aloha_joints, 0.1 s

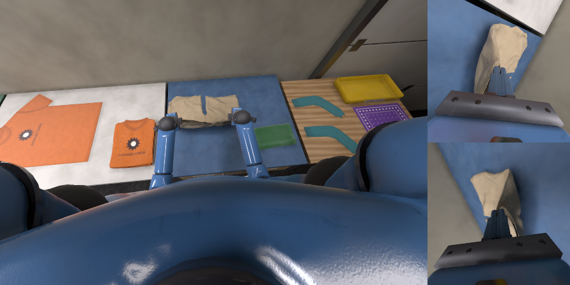R joints -7 -1 104 -4 -67 -78, 562 -175 983, 60 0 -80, -80 8 -60, 3. L joints -8 0 104 -5 -68 -77, 562 166 984, 59 0 -80, 80 8 59, 2. Torso joints 823. Base. Head -6 67. Camera 88 -6 1725, 38 -4 -92, -11 -99 0
[-0.139, -0.003, 1.813, -0.084, -1.180, -1.341, 0.02, -0.116, -0.009, 1.814, -0.077, -1.169, -1.367, 0.04, 0.823, 0.000, 0.000, 0.000, -0.106, 1.174]

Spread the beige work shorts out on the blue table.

[-0.147, -0.062, 1.813, -0.089, -1.156, -1.330, 0.00, -0.119, -0.065, 1.814, -0.073, -1.146, -1.359, 0.06, 0.823, 0.000, 0.000, 0.000, -0.106, 1.174]
